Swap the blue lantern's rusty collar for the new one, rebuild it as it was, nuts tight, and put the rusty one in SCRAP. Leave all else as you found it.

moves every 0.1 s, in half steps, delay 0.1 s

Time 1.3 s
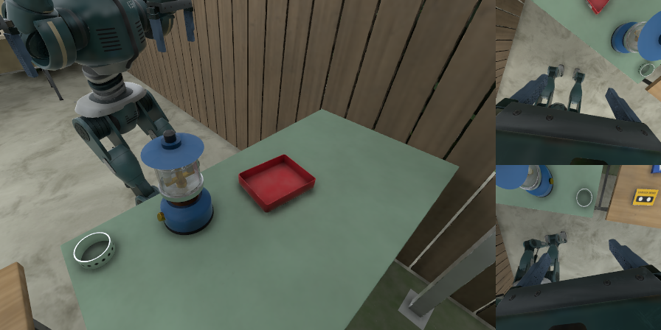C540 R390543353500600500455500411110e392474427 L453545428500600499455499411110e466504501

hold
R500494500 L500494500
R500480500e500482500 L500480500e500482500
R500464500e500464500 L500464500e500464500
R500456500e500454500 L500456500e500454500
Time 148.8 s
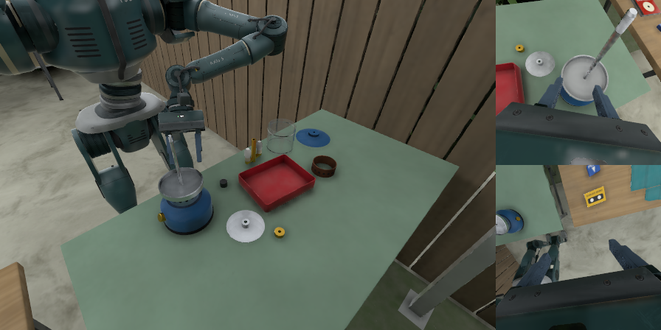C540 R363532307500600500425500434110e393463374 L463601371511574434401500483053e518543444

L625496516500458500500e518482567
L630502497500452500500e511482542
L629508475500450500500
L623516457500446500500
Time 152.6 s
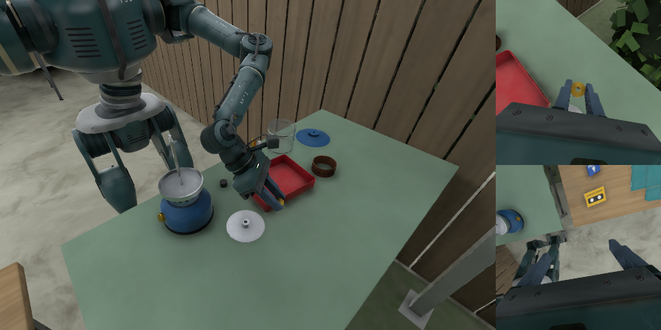C540 R363532307500600500425500434110e393463374 L521609345564574482474499403025e507548424

L439388516500490500500e499452486
L428398517502488499500e490454477
L417404520503488500500e483452470
L405416524501490502500e477436467
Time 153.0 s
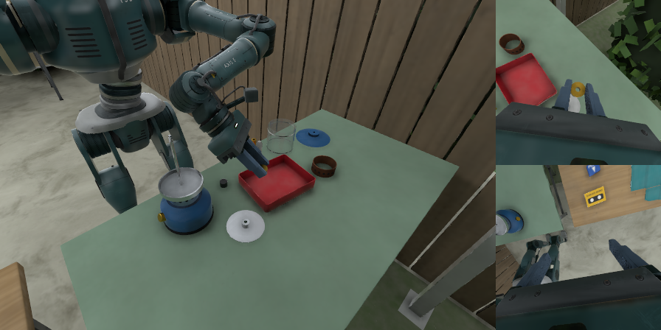C540 R363533307500600500425500434110e393463374 L509585349565574486481499402025e507538422

L398426527500490500500e468414464
L390442528500490500500e454402459
L384454530502490499500e437398457
L382468529502490499500e423402458
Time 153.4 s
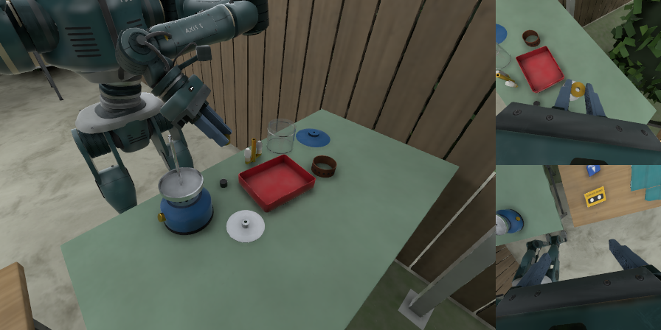C540 R363533307500600500425500434110e393463374 L488570354566575491488499401025e501521415

L383486531501492502500e414414462
L405504524501494502500e420436470
L433518518e436458478
L464524509500498500500e462482486
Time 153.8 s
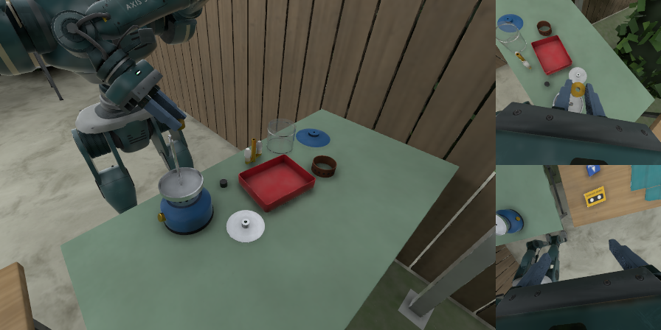C540 R363533307500600500425500434110e393463374 L465566360567574495493500400025e484504407

L488520504
L499512498
hold
hold
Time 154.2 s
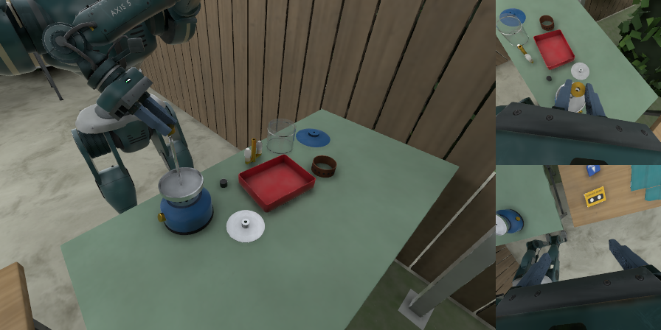C540 R363533307500600500425500434110e393463374 L460570361567574496494500400025e480502405

L500500500
hold
L501502502
L501506502
L500508500
L500508500
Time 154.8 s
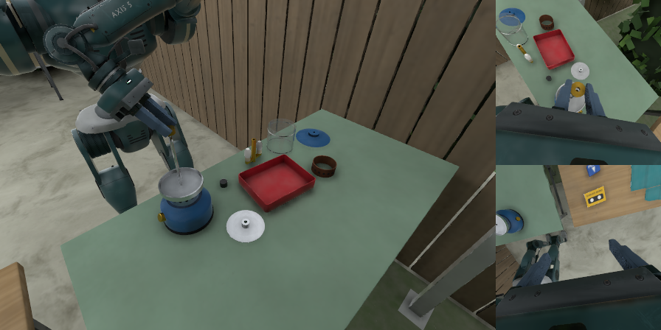C540 R363532307500600500425500434110e393463374 L460571361567574496494500400025e480502405

L500508500
L498508501500500503500
L498510501
L500510500
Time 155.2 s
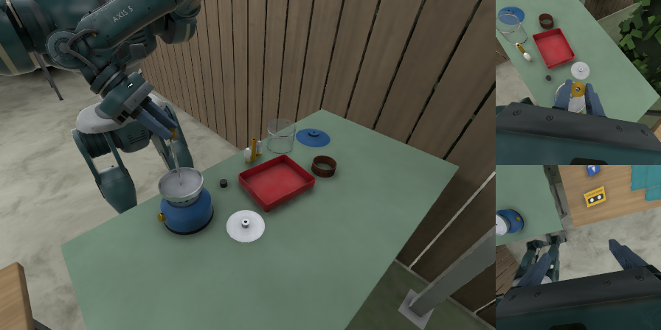C540 R363533307500600500425500434110e392463374 L460572361566575495494499400025e480503405

L500510500
L500508500
hold
hold
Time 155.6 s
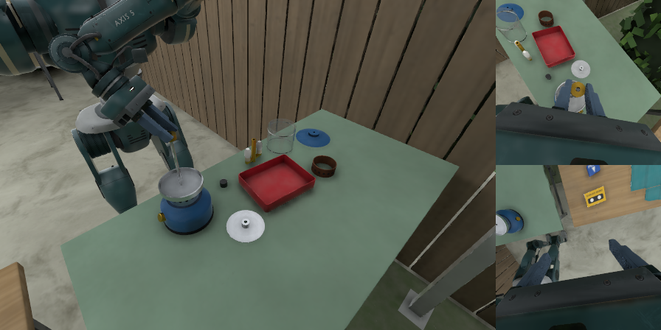C540 R363533307500600500425500434110e392463374 L460574361566575496494499400025e480505404

hold
L500516500
L500536500
L500562500
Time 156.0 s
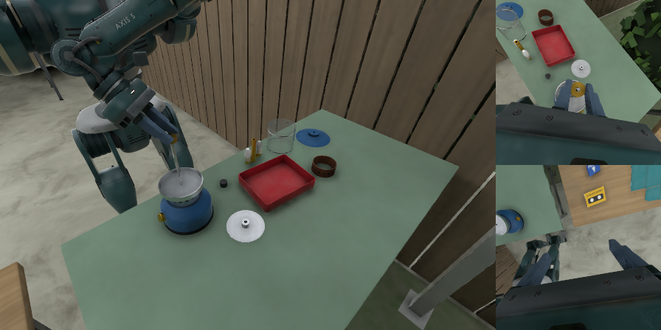C540 R363532307500600500425500434110e393463374 L460577361566575495494499400025e480505404

L500582500e487544480
L500592500
L500592500500500500500
L500586500
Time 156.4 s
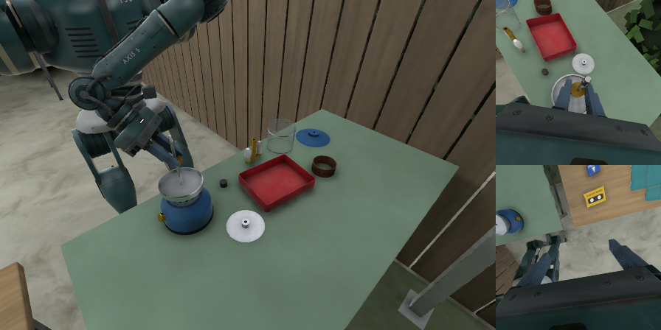C540 R363532307500600500425500434110e393463374 L460594361566575496494499400025e478514400

L500578500e501572492
L500554500e505564496
L501534502e504544499
L500514500e503518500
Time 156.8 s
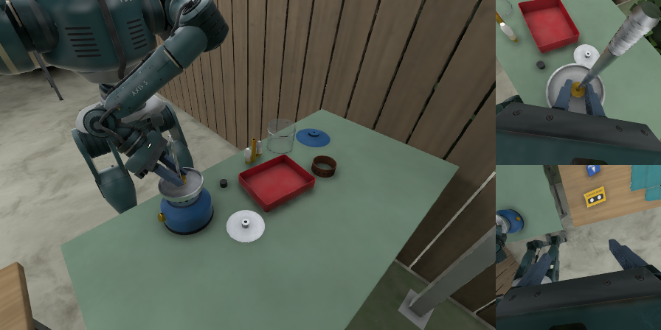C540 R363532307500600500425500434110e393463374 L460608361566575496494500400025e478528398

L500504500500504500500e504506502
L500502500500520500500e514502505
L502502499500542500500
L500504497500566500500e541492521
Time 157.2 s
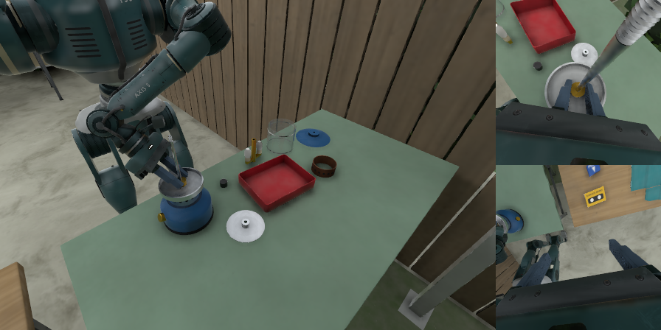C540 R363533307500600500425500434110e393463374 L460609361566575489484499401025e479530399

L499504496500582500500
L499502496501590502500
L496502495501592502500
L496504495500592500500
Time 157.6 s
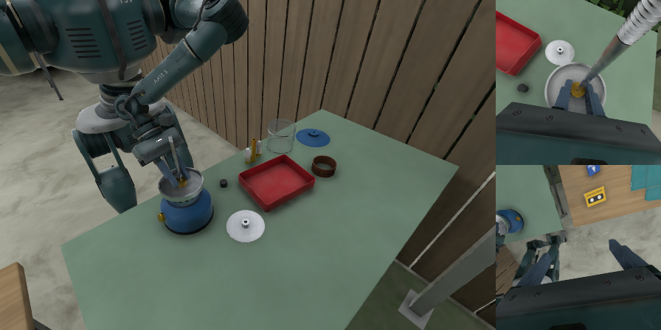C540 R363532307500600500425500434110e392463374 L460609360552574458438499422025e489526404

L496504498503592500500e577480569
L494504499503592500500e590504590
L494502499502594499500
L493502500500592500500
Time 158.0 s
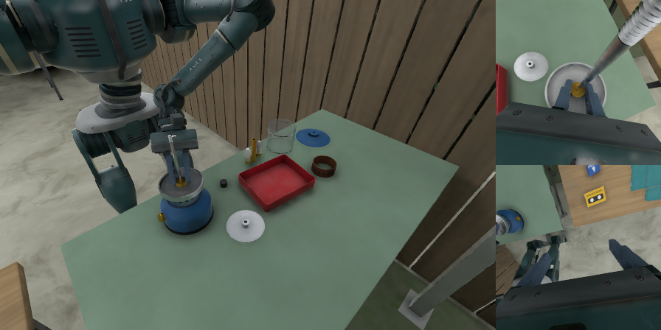C540 R363532307500600500425500434110e392463374 L459609359509574433401499486025e505522419

L493502500500592500500
L493502500500592500500
L494502502500594500500
L494502502500592497500
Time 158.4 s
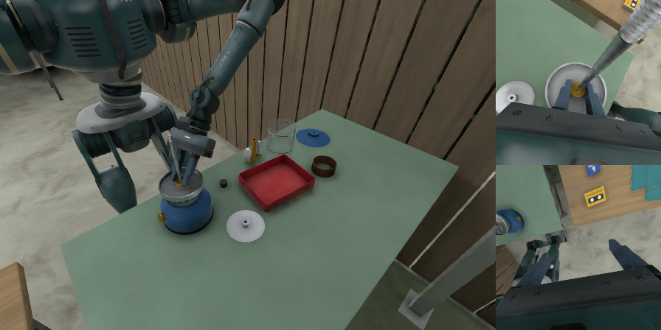C540 R363532307500600500425500434110e393463374 L457609359465574442414499551025e511516430

L495502504499592498500
L495502504499592498500e487524472
L496500505499590498500e491552472
L496502505497590500500e491572472
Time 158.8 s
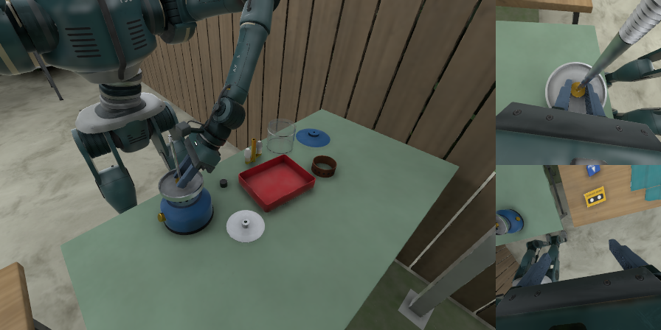C540 R363533307500600500425500434110e393463374 L457609360437574477465499594025e508515425

L499502506497588500500e478572461
L499502506499576498500
L501502504500556500500
L500502503498530501500
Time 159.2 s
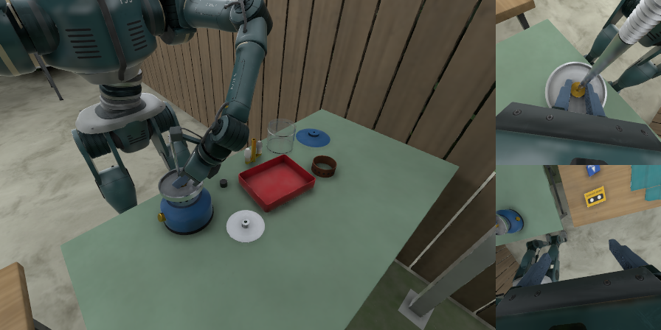C540 R363533307500600500425500434110e392463374 L457609361435574516523500597025e503528417

hold
L500502500500502500500
hold
hold
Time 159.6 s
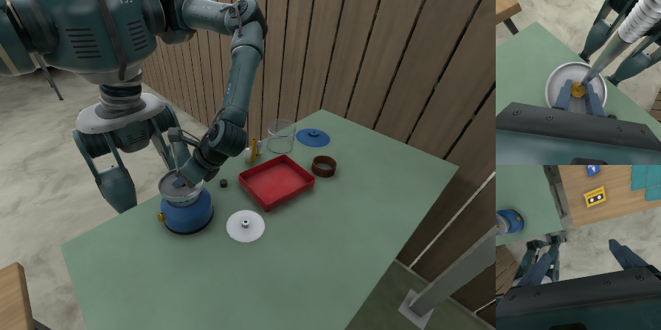C540 R363532307500600500425500434110e392463374 L457609361436574521532500595025e500530413

L500500500500500500500
hold
hold
hold
L500500500500500500500
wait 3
L500500500500500500517
hold
hold
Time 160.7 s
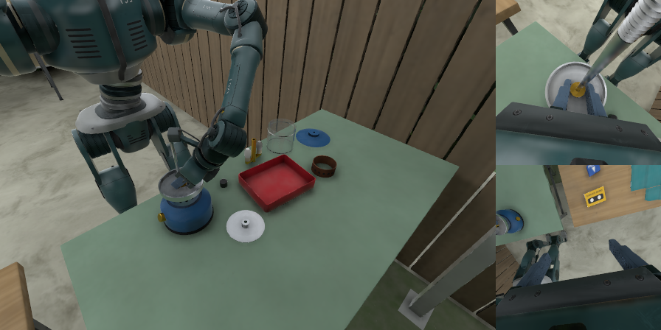C540 R363533307500600500425500434110e392463374 L457609361436574521532500595029e500530413

hold
hold
L499500498500484500500e521504522
L499498498500460500500
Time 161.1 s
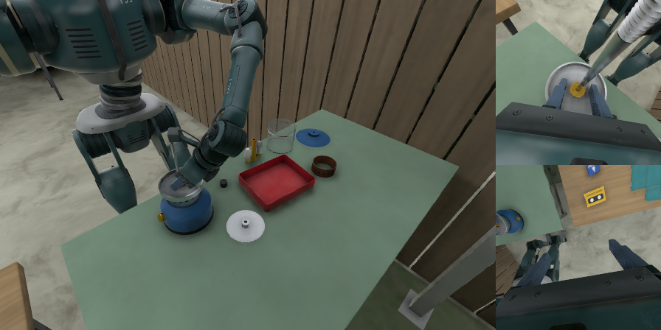C540 R363533307500600500425500434110e392463374 L457609361436574521531500595042e500530413

L500498497500434500500
L501498494500412500500
L501500494500398500500
L502498493500394500500
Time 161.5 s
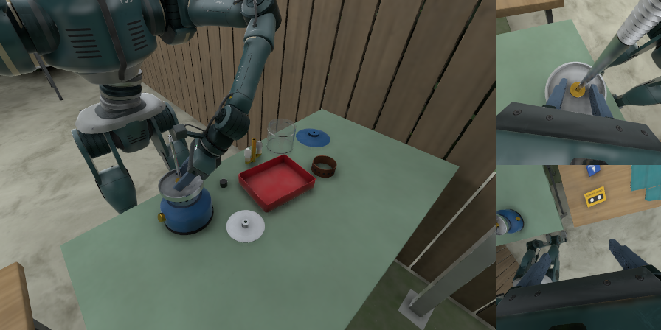C540 R363533307500600500425500434110e392463374 L457609360434574486479500598042e510526425

L501498492500394500500
L501498492500396500500
L505500494500398500500e452440453
L511500494497396500500e459478453
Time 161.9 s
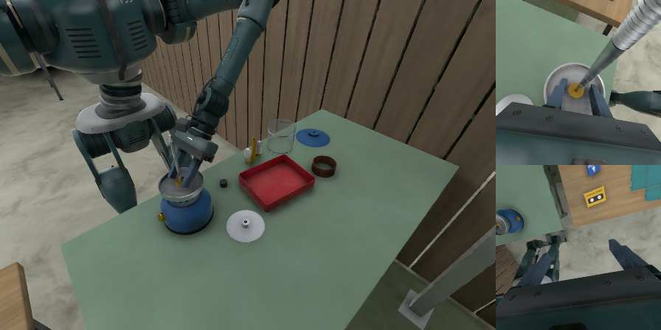C540 R363532307500600500425500434110e392463374 L457609359462574445417499556042e509512428

L513502498499394498500e482530463
L512502499502394499500e497580470
L512502503503394498500e487590460
L511502504502394499500e454576439
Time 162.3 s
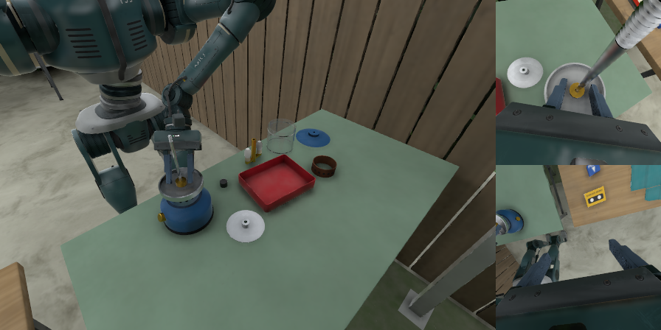C540 R363532307500600500425500434110e393463374 L459609359511575434402498482042e505517420

L510500503499394498500e438564434
L508500504500394497500e431558439
L506500505500404497500e435550451
L504498505499424498500e448526464
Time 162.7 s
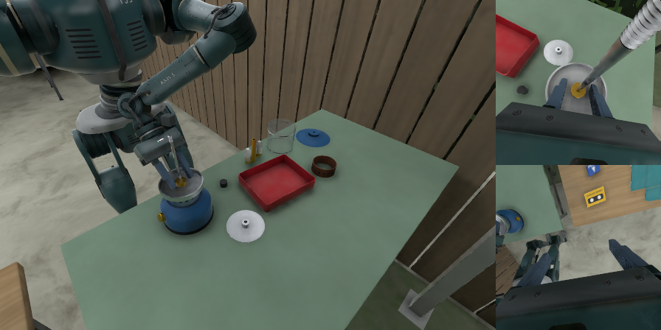C540 R363533307500600500425500434110e392463374 L460609360550575456435499424042e494531408

L504498505499450498477
L501500502500478500500
hold
hold
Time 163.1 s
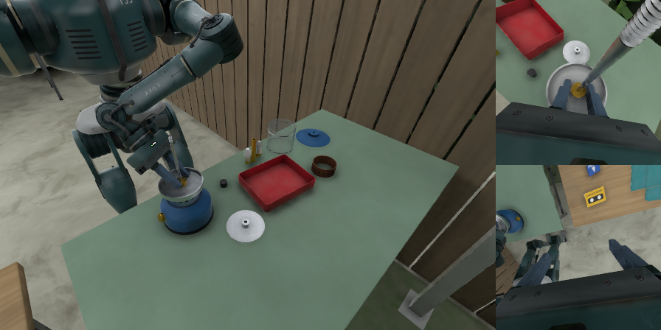C540 R363533307500600500425500434110e392464375 L460609361563575479469499405026e486536403

hold
hold
L501500502500512500493
L502500499500532500500
L502500499500556500500
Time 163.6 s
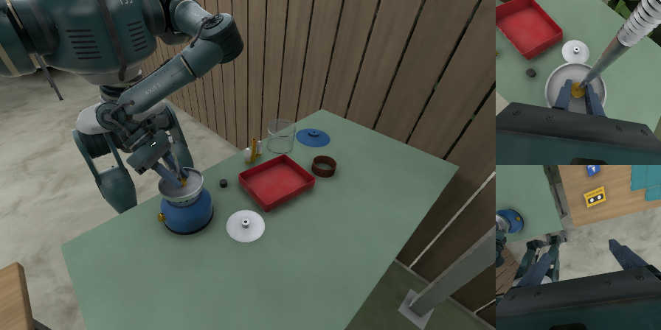C540 R363533307500600500425500434110e392464375 L460609360563575478468499405025e486535403

L500500497500578500500e547452532
L498500497500590500500
L498500497500596500500e558448554
L496500498500596500504
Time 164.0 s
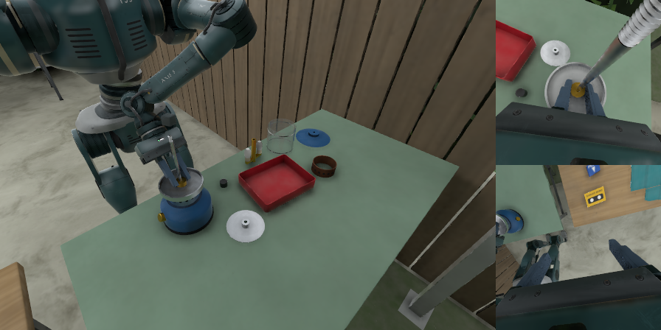C540 R363532307500600500425500434110e392463374 L460609360547575453430499428025e495527409

L496500501502596499500e574486585
L496500501502596499500e577510599
L494500502499596498500
L494500502499596498500
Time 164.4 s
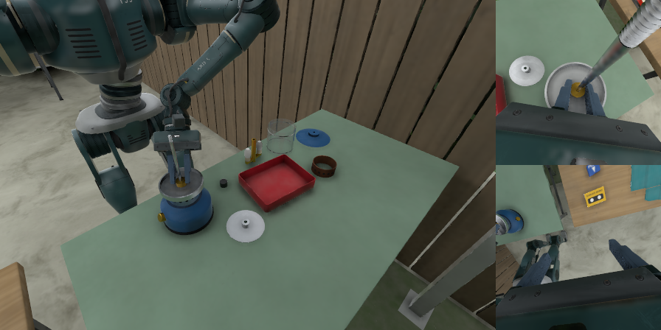C540 R363533307500600500425500434110e392463374 L459609359501575434400499498025e510524426

L494500502499596498500
L494500502499596498500
L495500504499596498500
L496498505497594500500e473494460
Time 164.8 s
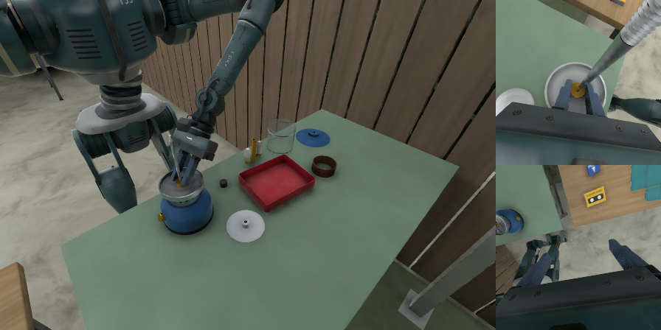C540 R363532307500600500425500434110e392464375 L457609359458574448422499562025e510513429

L496498505497594500500e485528466
L496498505497594500500e492558469
L498498507497596500500e487572467
L499498506497586500500e482574466
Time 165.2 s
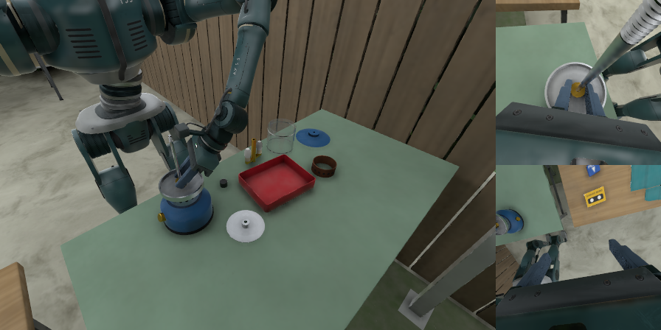C540 R363533307500600500425500434110e392463374 L456609360434574487479499598025e506517421

L501498504497568500500e477562467
L502498503498544501500
L501498502498520501500
hold
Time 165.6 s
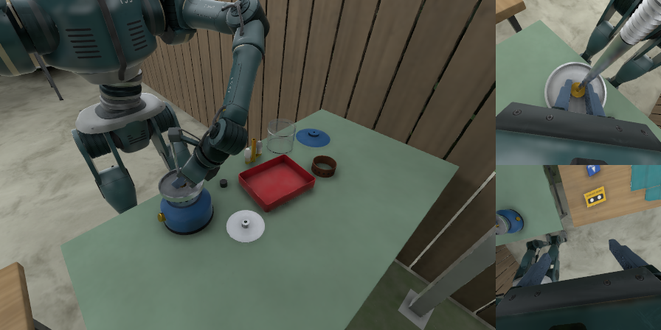C540 R363533307500600500425500434110e392463374 L457609361436574520529500596025e501530414

hold
hold
L501498502498500501517
hold
hold
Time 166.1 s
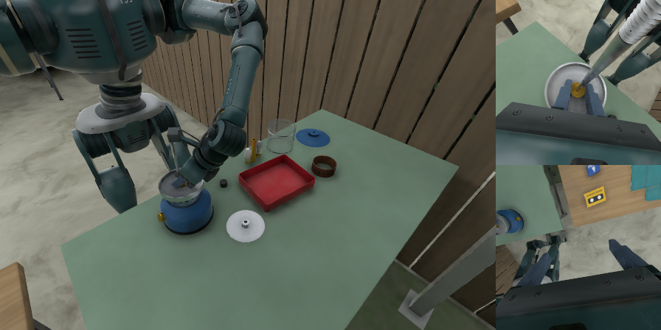C540 R363533307500600500425500434110e392463374 L457609361436574521531500595030e500530414

hold
L499502498500496500500
L499502498500476500500
L500500497502452499500
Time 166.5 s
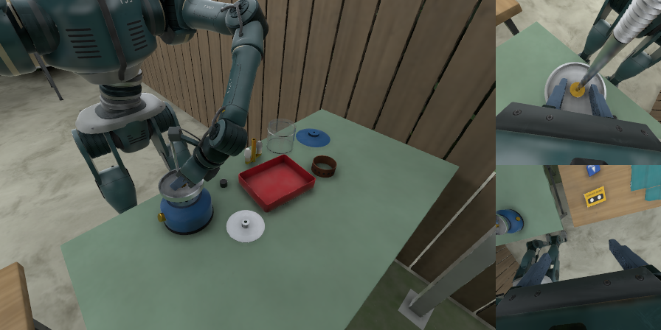C540 R363533307500600500425500434110e392463374 L457609361436574520531501595042e501530414

L501498494500424500500
L501500494500406500500
L501500494500396500500
L502498493500394500500
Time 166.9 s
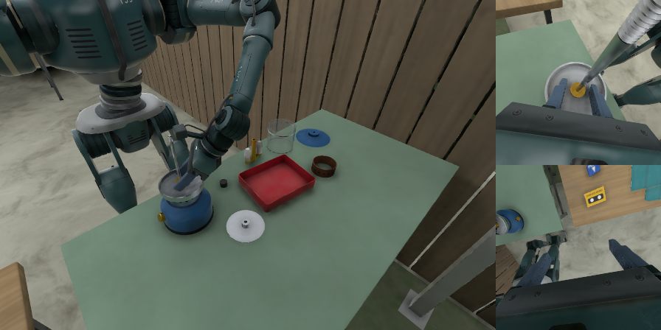C540 R363533307500600500425500434110e392463374 L457609360434574487480500598042e510524425

L501498492500394500500
L504498492500394500500
L508500494500394500500e459460456
L511500494499392498500e470506457
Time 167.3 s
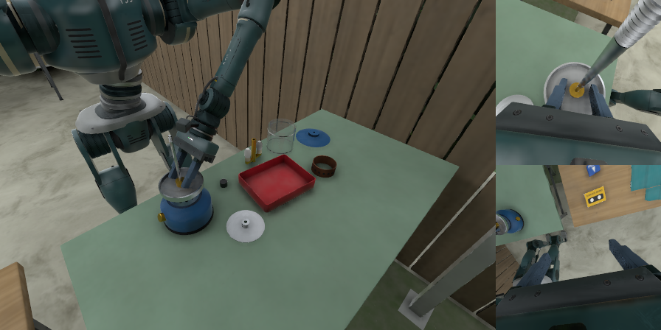C540 R363532307500600500425500434110e392463374 L457609359461574445418499557042e509511427

L512502499499394498500e489556466
L511502502500394497500e492586463
L512502503502394499500e473590450
L511502504502394499500e449578439
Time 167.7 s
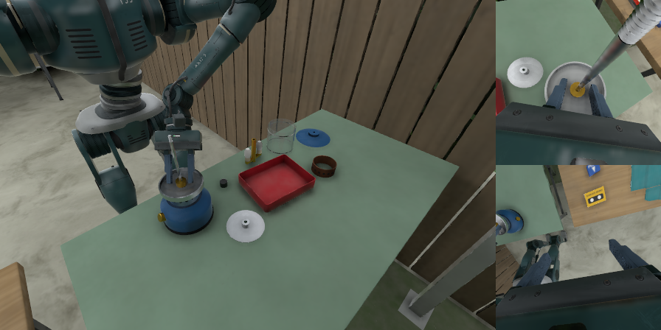C540 R363532307500600500425500434110e392463374 L459609359511574434402499483042e505520419

L510500503500394497500e435564437
L506498505500396497500e433556445
L504498505499414498500e440538457
L504500505499436498477
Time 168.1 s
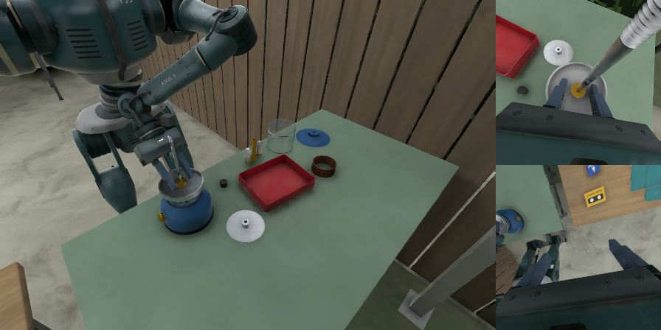C540 R363532307500600500425500434110e393463374 L460609360554575461442500419042e492534407

L502500503500464500500
hold
hold
hold
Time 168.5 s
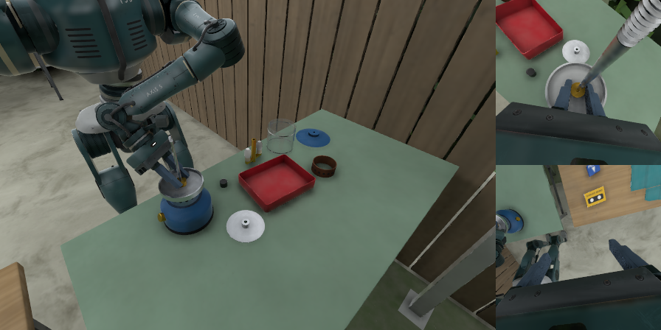C540 R363533307500600500425500434110e392463374 L460609360563575479469499405026e487538403

hold
L501500502499504498493
L503500500499522498500e512484506
L502500499500544500500
L500500497500568500504e538458524
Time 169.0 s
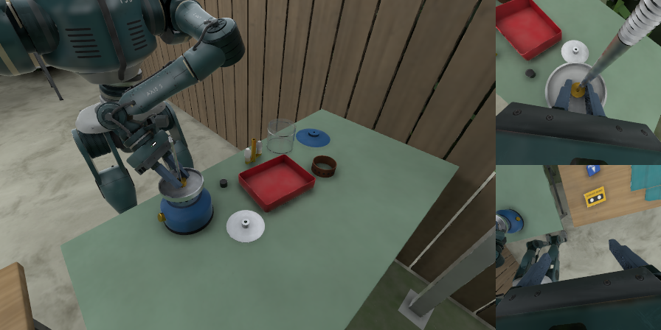C540 R363533307500600500425500434110e392463374 L460609360563575477467499406025e488537404

L500500497500586500500
L498500497500594500500e560446550
L498500497500596500500
L497500500502596499500e571468577
